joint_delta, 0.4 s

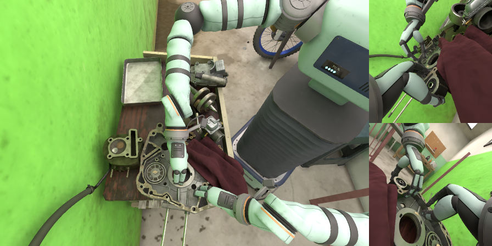R joints 75 65 -69 93 89 -21 5, 644 -148 87, 28 28 -92, 65 65 39, 4, tips 13 27 104, 13 51 105, 5 36 62. L joints 74 25 -49 73 87 -61 0, 614 -57 50, 7 -16 -98, -42 89 -18, 56, tips 13 -5 105, 17 -75 106, 4 -74 106. Torso joints 159. Camera 723 -61 627, -34 -33 -88, -72 70 1

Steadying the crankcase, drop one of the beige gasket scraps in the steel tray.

R498496499496497502499501t500500500i500501500m500500501 L500501500501500500501488t500489499i500507500m500504499
